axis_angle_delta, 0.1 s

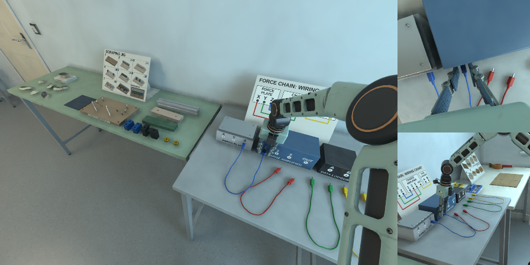R 573 305 918, 20 6 -98, 29 -96 0, 29. Base. Camera -19 190 1522, 54 48 -69, 67 -75 0

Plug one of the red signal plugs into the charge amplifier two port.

position: -0.5 -0.3 1.0; rotation: 0.00 0.00 -1.00 2.5
